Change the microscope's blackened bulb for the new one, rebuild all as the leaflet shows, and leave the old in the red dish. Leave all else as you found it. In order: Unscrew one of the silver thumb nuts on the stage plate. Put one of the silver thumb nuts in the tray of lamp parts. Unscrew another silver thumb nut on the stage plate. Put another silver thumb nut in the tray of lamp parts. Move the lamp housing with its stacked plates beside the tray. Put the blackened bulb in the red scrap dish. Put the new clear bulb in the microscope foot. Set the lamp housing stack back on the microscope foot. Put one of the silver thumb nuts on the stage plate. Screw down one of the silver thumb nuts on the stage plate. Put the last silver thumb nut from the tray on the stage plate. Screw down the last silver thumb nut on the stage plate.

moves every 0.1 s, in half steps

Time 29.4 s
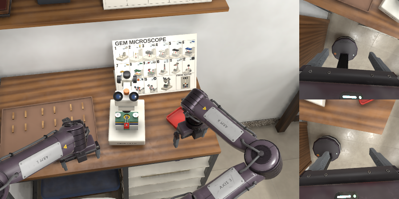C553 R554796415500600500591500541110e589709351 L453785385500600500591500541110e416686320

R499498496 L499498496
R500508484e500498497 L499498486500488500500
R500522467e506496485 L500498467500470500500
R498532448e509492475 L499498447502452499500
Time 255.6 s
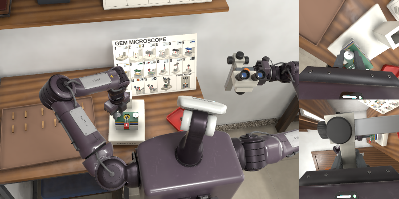C553 R603766481400500498500600500029e664753399 L481822460500600500570500571025e439714408

hold
L499496496501502502519
hold
L499496496500502500500
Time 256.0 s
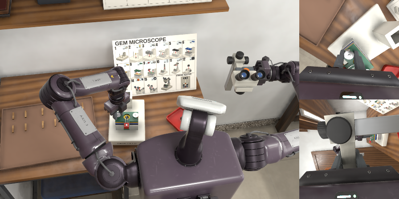C553 R603766481400500498500600500029e664753399 L481822460500600500570500571025e439714409

hold
hold
L496500495
L495490497500496500500
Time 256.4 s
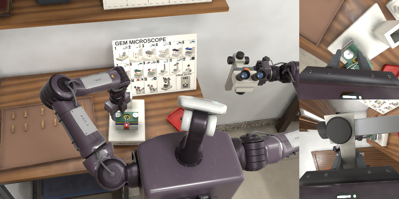C553 R604766481400500498500600500029e664753399 L481821460500600500571500571044e439714409

L493468498500486497500
R480490490 L493460501502470496500
R457490488 L492474503501452494500
R435494485 L491484507499440493500
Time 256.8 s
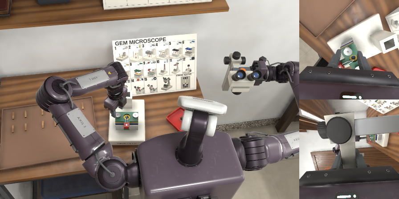C553 R600767480400501499501600500029e663757400 L480815461502600501553498585044e436713406

R416492484 L489490511499432493500
R404488484 L489492511499426493500
R399486485 L489492509498424491500
R399486485 L490490510497426490500
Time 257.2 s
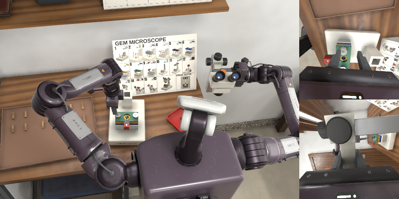C553 R577767479400501499501600499029e657773401 L478813465508600503494498600044e432717404

R399486485e466544522 L490490510495426491500
R398488486e466536524 L490490510495426491500
R399488488e461536531 L492492509494426489500
R399486488 L490490510493426491500
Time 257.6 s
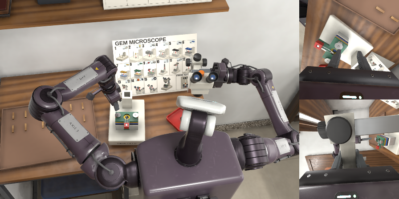C553 R555767477400501499501600499029e650783404 L476812468514599504441505580044e429721403

R399488488 L490490510491426489500
R399488488 L490490510491426489500
R398488486 L490492510489426489500
R398486486 L491490512489426489500
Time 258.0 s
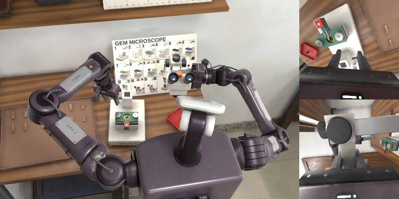C553 R533768475400501499501600499029e639790411 L474810471519598505408516535044e427725402

R400486487 L492490509489426489500e498508501
R400486487 L492490509487426487500
R399486488 L492490509486428488500
R399488488 L490492510484428487500
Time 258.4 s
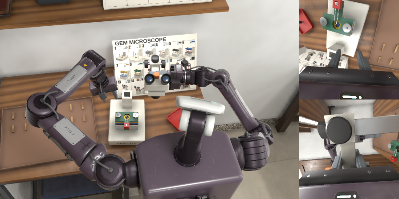C553 R511768474400501499501600499029e626794418 L472808474524597507406525479044e426728401

R400486490 L493490513484428487500
R402486488 L493490511483428488500
R409486488 L495488509480428488500
R422490488 L495490509479428486500
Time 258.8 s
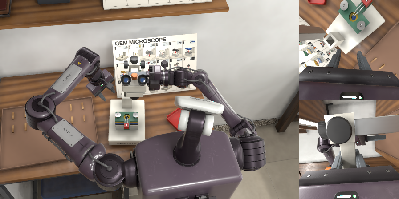C553 R490768472400501498501600499029e612796424 L470807478530595509435527429044e425731401

R446498489 L496490511479430486500
R471506492 L496490511479430486500e503510508
R492500496 L497488510479430486500e505498506
L497488510477430487500e505496506
